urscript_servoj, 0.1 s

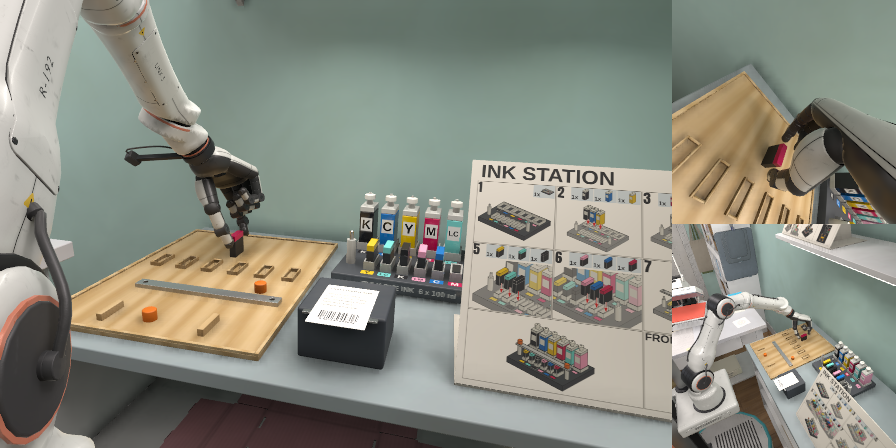R joints -21 33 87 -55 41 34, 754 173 57, 1 -29 -96, 100 5 0, 38, tips 21 25 177, 21 108 178, 9 62 105, -14 57 94, -30 55 85. Torso joints 472. Base. Camera -72 -251 347, 93 23 -28, 24 -97 2
servoj([-0.3727, 0.5726, 1.5271, -0.9642, 0.7161, 0.5940])
rq_move(184)
set_thumb([0.021, 0.025, 0.177])
set_index([0.021, 0.108, 0.178])
set_middle([0.009, 0.062, 0.105])
set_ring([-0.014, 0.057, 0.094])
set_little([-0.030, 0.055, 0.085])
set_torso([0.472])
set_base([0.000, 0.000, 0.0000])

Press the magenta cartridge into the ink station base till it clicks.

servoj([-0.3719, 0.5721, 1.5293, -0.9632, 0.7173, 0.5906])
set_index([0.021, 0.107, 0.178])
set_middle([0.008, 0.062, 0.105])
set_ring([-0.014, 0.057, 0.093])
set_base([0.000, 0.000, 0.0004])
